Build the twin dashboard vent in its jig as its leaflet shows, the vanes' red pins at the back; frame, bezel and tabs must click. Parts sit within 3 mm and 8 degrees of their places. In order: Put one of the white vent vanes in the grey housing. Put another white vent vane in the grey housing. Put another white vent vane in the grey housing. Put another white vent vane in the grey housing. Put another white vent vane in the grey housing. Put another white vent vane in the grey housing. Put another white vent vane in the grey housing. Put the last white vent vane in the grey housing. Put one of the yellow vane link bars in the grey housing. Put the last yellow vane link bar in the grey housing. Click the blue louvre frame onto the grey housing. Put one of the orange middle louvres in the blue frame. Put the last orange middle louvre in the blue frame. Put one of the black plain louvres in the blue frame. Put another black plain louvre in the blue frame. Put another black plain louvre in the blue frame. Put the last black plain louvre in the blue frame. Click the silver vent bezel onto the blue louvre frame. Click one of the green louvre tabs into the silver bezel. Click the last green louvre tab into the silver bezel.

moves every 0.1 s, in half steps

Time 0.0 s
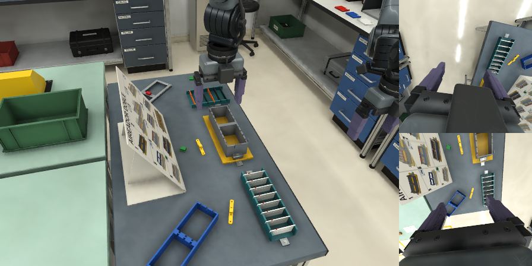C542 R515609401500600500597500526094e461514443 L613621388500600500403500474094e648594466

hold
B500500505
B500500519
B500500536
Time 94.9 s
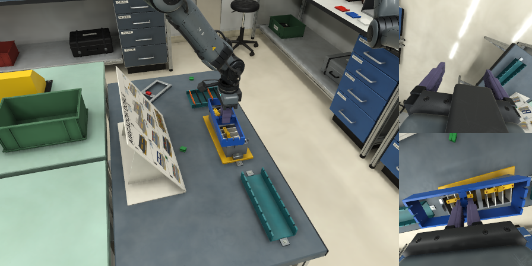C542 R527663453500600500480500598014e482540412 L649621400500600500417500444094e657594485

R523504565500486500500e515556502
R512518550501490499500
R508524527500494500500
R504524510500498500500
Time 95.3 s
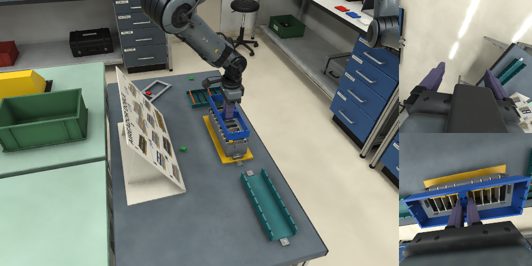C542 R530667462500600500474500597014e486551413 L649621400500600500417500444094e657594485

R501516501
R500504500
hold
hold
R500510500
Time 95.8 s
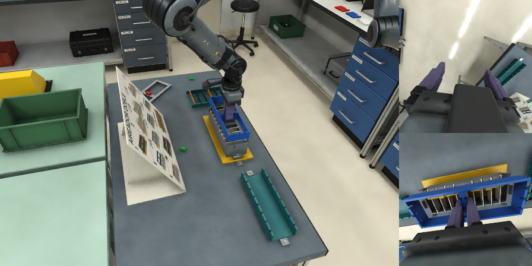C542 R530669462500600500474500597014e486553413 L649621400500600500417500444094e657594485

R500518500
R501520501
R500518500
R500518500
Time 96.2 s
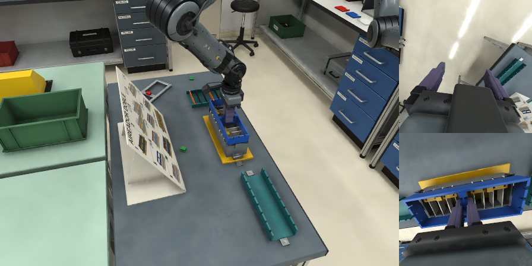C542 R530673462500600500474500597014e488556413 L649621400500600500417500444094e657594485

R501516499
R500520500
R500526500
R500526500
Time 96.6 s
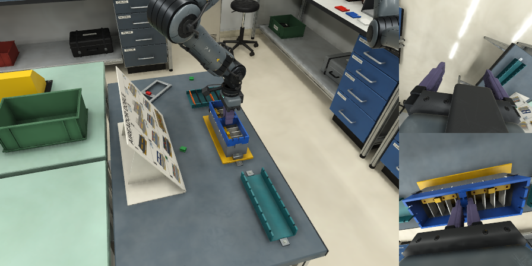C542 R530674462500600500474500597014e489557413 L649621400500600500417500444094e657594485

hold
R500518500
R500510500
R500502500
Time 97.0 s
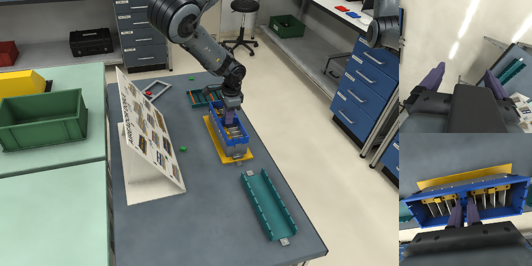C542 R530674462500600500474500597014e488557413 L649622400500600500417500444094e657595485

R500496500
R500494500
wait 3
R500496500500500500510
hold
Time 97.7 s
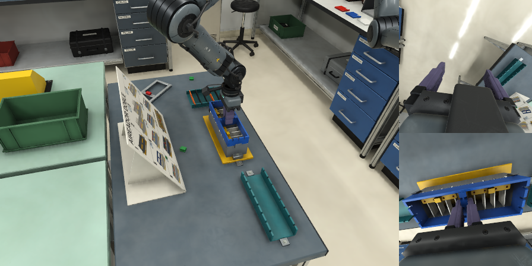C542 R530674462500600500474500597014e488557413 L649621400500600500417500444094e658594485

hold
hold
hold
hold
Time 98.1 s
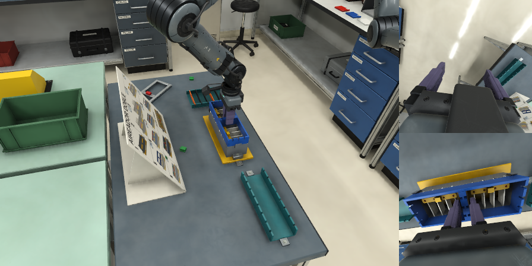C542 R531674462500600500474500597024e488557413 L649621400500600500417500444094e657594485

R499494499
R499482499
R497470500
R496460504
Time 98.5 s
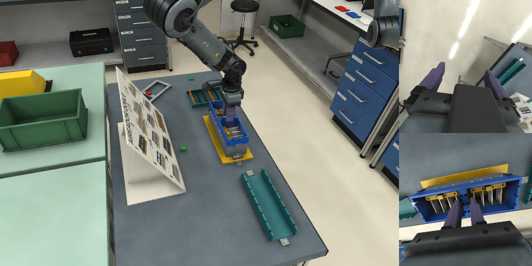C542 R530669462500600500474500597024e487554413 L649621400500600500417500444094e657594485

R487462509
R475476517
R469490519
R475498517
